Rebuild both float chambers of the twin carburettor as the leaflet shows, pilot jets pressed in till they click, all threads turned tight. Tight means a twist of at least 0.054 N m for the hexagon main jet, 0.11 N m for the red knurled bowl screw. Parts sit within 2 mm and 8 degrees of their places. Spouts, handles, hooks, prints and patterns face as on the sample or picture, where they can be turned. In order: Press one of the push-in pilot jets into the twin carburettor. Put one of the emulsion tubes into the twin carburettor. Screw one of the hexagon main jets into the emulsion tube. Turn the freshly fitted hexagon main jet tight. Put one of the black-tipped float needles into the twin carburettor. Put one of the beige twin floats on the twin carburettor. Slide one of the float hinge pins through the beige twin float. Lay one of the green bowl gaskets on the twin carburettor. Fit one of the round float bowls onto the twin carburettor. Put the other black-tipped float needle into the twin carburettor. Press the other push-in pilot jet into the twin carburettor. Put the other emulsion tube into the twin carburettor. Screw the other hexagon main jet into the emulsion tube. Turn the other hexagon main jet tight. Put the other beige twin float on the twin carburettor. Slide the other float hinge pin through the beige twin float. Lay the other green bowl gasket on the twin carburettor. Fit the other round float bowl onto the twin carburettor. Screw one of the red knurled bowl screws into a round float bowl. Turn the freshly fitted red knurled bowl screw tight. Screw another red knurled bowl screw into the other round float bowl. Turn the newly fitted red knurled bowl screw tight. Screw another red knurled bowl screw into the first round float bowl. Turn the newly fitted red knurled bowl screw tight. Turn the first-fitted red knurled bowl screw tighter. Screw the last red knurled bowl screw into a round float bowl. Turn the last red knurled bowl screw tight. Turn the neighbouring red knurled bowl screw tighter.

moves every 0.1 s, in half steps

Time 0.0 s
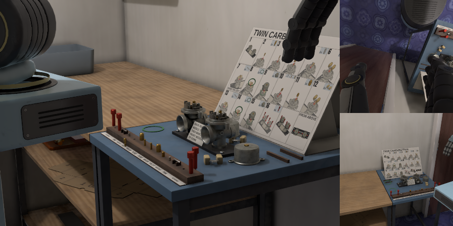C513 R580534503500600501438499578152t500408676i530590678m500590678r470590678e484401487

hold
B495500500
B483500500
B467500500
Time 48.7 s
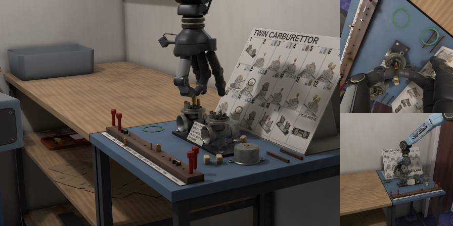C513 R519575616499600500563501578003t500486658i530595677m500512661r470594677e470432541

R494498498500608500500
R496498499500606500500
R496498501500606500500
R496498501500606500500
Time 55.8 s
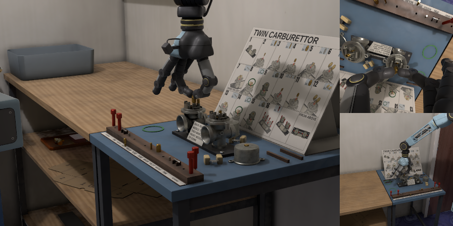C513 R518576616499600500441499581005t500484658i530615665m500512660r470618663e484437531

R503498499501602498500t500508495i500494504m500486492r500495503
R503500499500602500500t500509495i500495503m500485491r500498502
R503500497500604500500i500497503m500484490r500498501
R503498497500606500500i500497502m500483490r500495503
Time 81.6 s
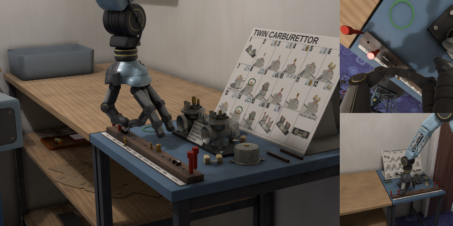C513 R476593608499600500592501462000t500487658i530603672m500508660r470602672e438427556

hold
hold
R502486501
R502468501500496500500
R508436501500486500500
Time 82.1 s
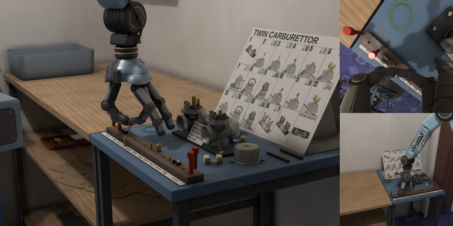C513 R476590608499600500593501462000t500487658i530603672m500508660r470602672e437425555

R516414501500472500500
R534406505497444501500
R548412507496420501500
R558434510496404501500
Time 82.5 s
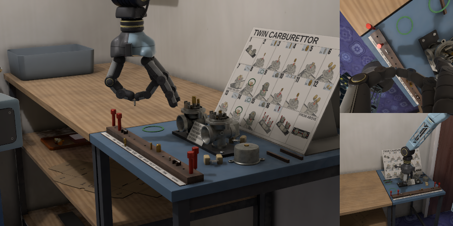C513 R482573609499600499600501497000t500487658i530603672m500508660r470602672e439418544

R558454510496400499500
R558474510496398499500
R558486510496398499500e559512481
R558496510497400497500e560516484
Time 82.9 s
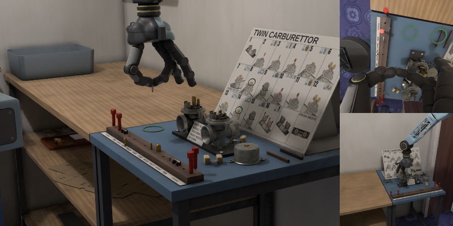C513 R492566611501600497583501555000t500487658i530603672m500508660r470602672e449418539

R558500510497400497500
R556506510497400495500
R556512510499402496500
R554518507501404496500
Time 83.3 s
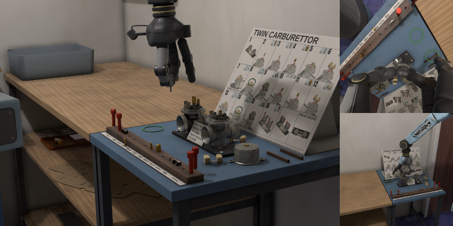C513 R505567613506600498520500598000t500487658i530603672m500508660r470603672e460422536

R552522508501406498500
R548526507501416496500
R536524505501438496500
R520520502501462498500
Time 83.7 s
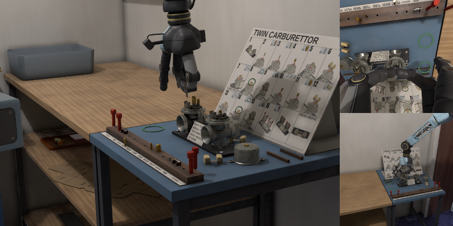C513 R514572615507600503464500593000t500487658i530603672m500508660r470603672e472427533

hold
R502504501
hold
hold
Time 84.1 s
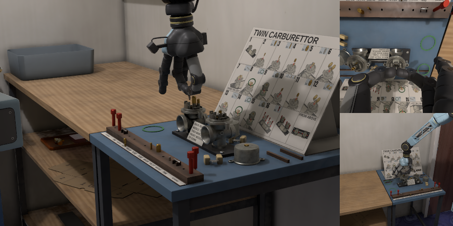C513 R515573615507600504457500590000t500487658i530603672m500508660r470603672e474429533

R500502500501500498500
R498506499506504489500
R496510499509506480500
R496512499507506483500
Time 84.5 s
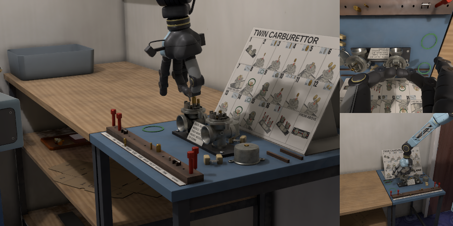C513 R515575615513599506459500591000t500487658i530603672m500508660r470603672e470427534

R498514499
R505514497
R502510501
hold
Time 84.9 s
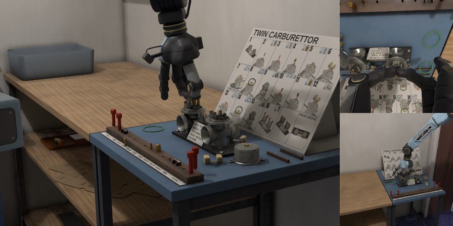C513 R515577615517598507461500592000t500487658i530603672m500508660r470603672e468427536

hold
R501500498
hold
hold
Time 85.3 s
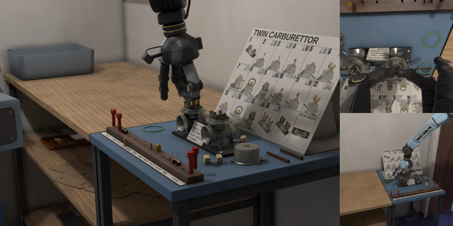C513 R515577615517598507461500592000t500487658i530603672m500508660r470603672e468427536

Rt500502499m500497499
Rt500499500m500499500
Ri500504498m500502500r500504498
Rt500495500i500512492m500506500r500512492
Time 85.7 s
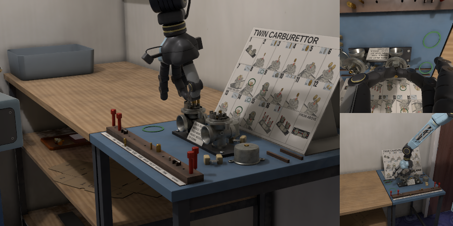C513 R515577615517598507461500592000t500487658i530604672m500508661r470603672e468427536

Rt500493500i500516489m500509499r500517489
Rt500494500i500515489r500515489
Rt500497500i500511492m500504500r500510493
Ri500506495r500506495
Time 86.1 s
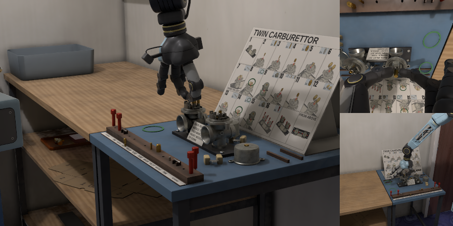C513 R515577615517598507461500592012t500481658i530621660m500517660r470621660e468427536

R500496500i500503497
R500486500r500501499
R504478501495500509500r500504496
R508470502487500527500i500501499
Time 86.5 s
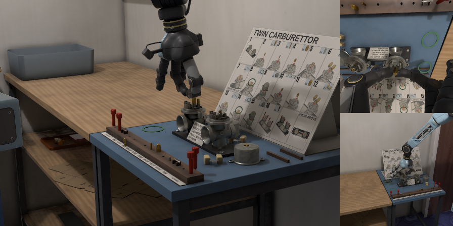C513 R515574615513599505460500592013t500481658i530624657m500517660r470622660e468426535

R512476502485500535500r500504496
R508486501492500525500r500504496
Rr500503497
hold
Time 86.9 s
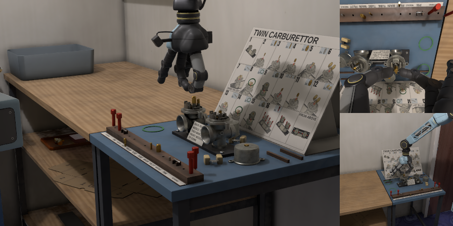C513 R516571615499600500460499592013t500481658i530624657m500517660r470622660e477431532

Rr500503497
hold
hold
R493498489500504500500
R485498476500508500500r500503497
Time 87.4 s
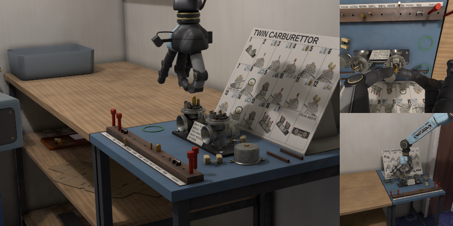C513 R516572615499600500461499592013t500481658i530624657m500517660r470621660e477431532

R465508451500518500500
R449524429500524500500
R441538416500530500500r500503497
R440542411500532500500
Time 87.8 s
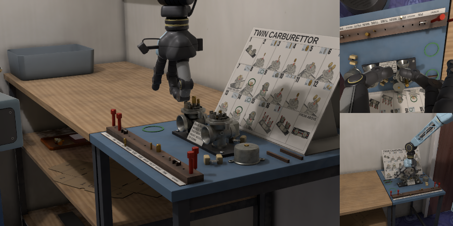C513 R509575605499600501473499596013t500481658i530624657m500517660r470620661e472424528

R440546411499532502500r500503497
R442548414499530502500r500503497
R447548422497526501500r500503497
R454546435498522499500r500503497
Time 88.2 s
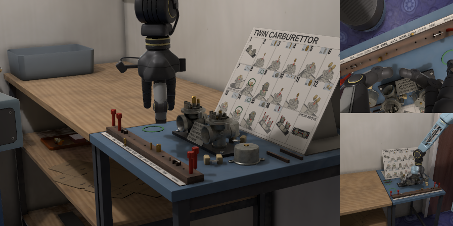C513 R495585585499600501496499600013t500481658i530624657m500517660r470618663e467420526

R466538455500516500500r500503497
R481528473500510500500
R493514489r500505496
hold
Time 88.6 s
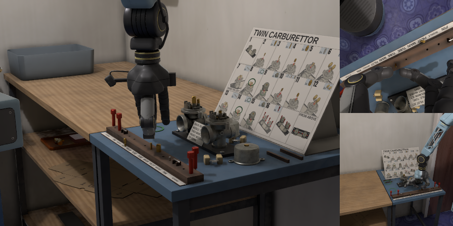C513 R491591579499600500505500600013t500481658i530624657m500517660r470616664e465420528

hold
Rr500505496
Rr500505496
hold
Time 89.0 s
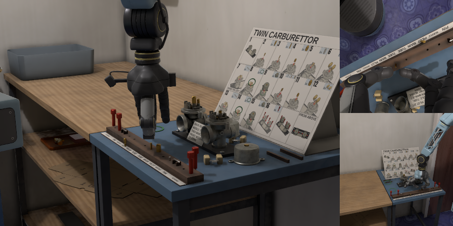C513 R491591579499600500504500600013t500481658i530624657m500517660r470622659e465420528

hold
R501500503
hold
hold
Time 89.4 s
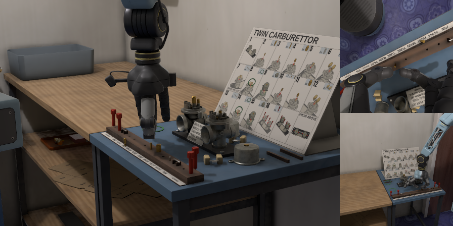C513 R491591579499600500504500600013t500481658i530624657m500517660r470625657e466420528

hold
R499508497
R499516497
R501522498
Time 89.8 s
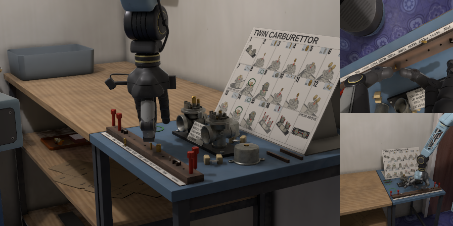C513 R491593579499600500504500600013t500481658i530624657m500517660r470625657e466421529

R500518500
R500512500
hold
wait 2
Rt500504500m500496500
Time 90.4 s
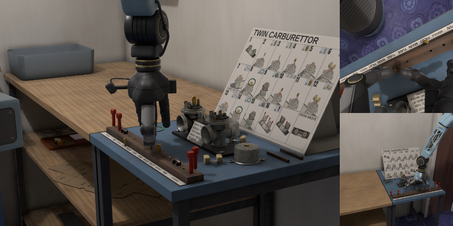C513 R491595579499600500504500600013t500481658i530624657m500517660r470625657e467423531

Rt500505500m500495500
Rt500505500m500495500
Rt500504500m500495500
Rt500504500m500495500
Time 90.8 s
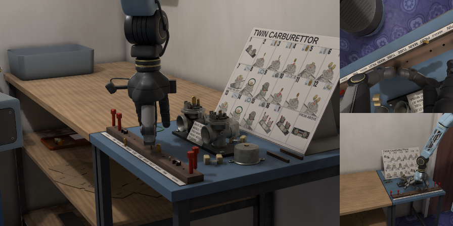C513 R491595579499600500504500600001t500486658i530624657m500511660r470625657e467423531

Rt500504500m500495500
Rt500504500
Rt500501499i500500501m500498499r500499500
Rt500502498i500496503m500495497r500495504
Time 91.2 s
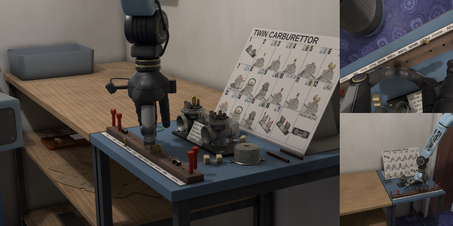C513 R491595579499600500504500600000t500488659i530625657m500509661r470624657e467423531

R500498500i500493506m500494496r500493506
R500494500t500503498i500493506r500492506
R500488500i500492506r500492506
R501482498i500492506r500492506
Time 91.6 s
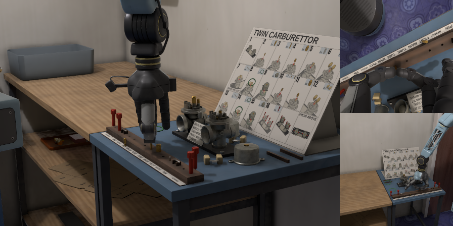C513 R491593579500600500504500600000t500488658i530615664m500508660r470615665e467422530

R501476498i500492506r500492505
R501478498i500492505r500492505
R500486500i500492505r500492505
Ri500493504r500493504
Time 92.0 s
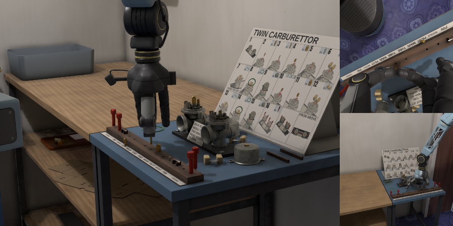C513 R491590579500600500504500600000t500488658i530606671m500508660r470605671e465420528

Ri500493504r500494504
hold
R502498501
R506490506500498500500
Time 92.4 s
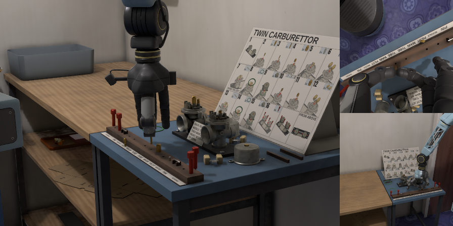C513 R491590579499600500504500600000t500488658i530600674m500508660r470601674e465420528

R512476516500492500500
R528458538500482500500
R544446560500474500500
R557442577500468500500
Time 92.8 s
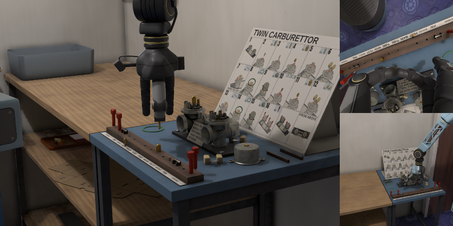C513 R497581588500600500491500600000t500488658i530600674m500508660r470600674e466419525

R558446582499466502500
R561450585500464500500
R563454585500464500500
R558466582500466500500
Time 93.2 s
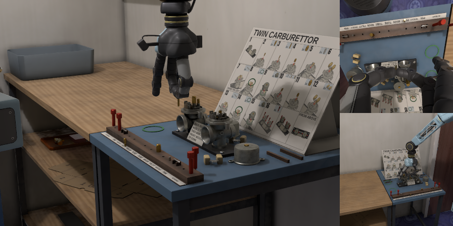C513 R510571605499600500466500594000t500488658i530600674m500508660r470600674e472424526

R552480574500470500500
R537498550501478498500
R520512528503488499500
R508512509
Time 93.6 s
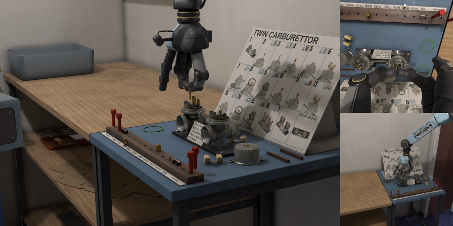C513 R516571614499600500454500589000t500488658i530600674m500508660r470600674e478431531

hold
hold
hold
hold
R497502503
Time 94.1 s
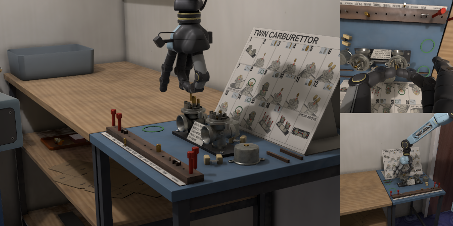C513 R516572614499600500454499589000t500488658i530600674m500508660r470600674e478431531

R496506507
R496510507
R499512504
R500508500
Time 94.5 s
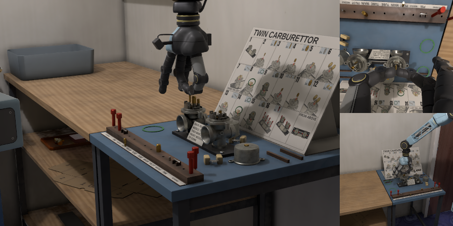C513 R516573615499600500454499589000t500488658i530600674m500508660r470600674e478432532

R500504500
hold
R499502502
hold
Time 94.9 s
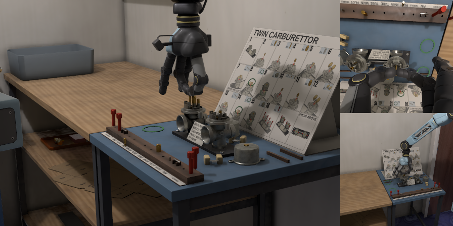C513 R516574615499600500454499589000t500488658i530600674m500508660r470600674e479432532

R499500502
R499500502
hold
R500496500
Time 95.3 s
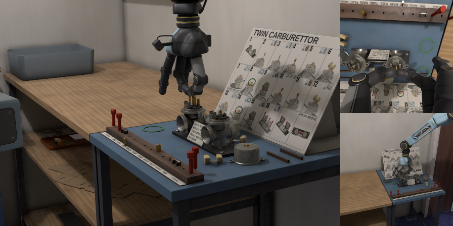C513 R516574616499600500454499589000t500488658i530600674m500508660r470600674e479433532

R501492498
R502488494
R504486489
hold
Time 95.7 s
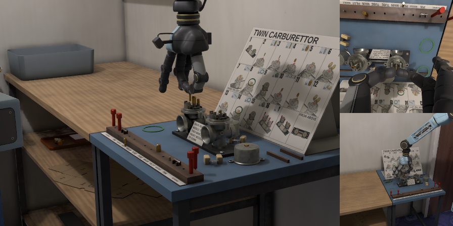C513 R516572615499600500454499589000t500488658i530600674m500508660r470600674e478431531

hold
hold
R502500501
hold
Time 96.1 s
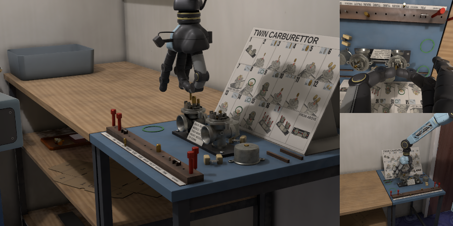C513 R516571614499600500454499589000t500488658i530600674m500508660r470600674e478431531

R498498493
R488496484500506500500
R474500464500516500500
R455512439500526500500
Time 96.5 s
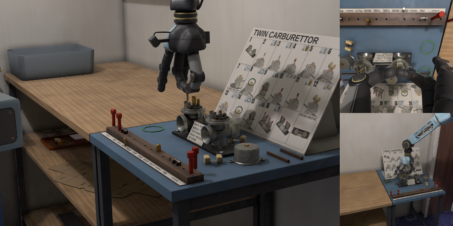C513 R513572609499600500461499592000t500488658i530600674m500508660r470600674e476428529

R442526418498534499500
R436534412500536500500
R435542414500536500500
R437550415499536502500
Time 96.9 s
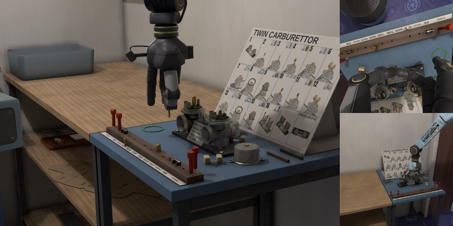C513 R500579592500600501485499599000t500488658i530600674m500508660r470600674e469421525

R442554420499534502500
R451556432499530502500
R463552450498522499500
R480540472498512499500
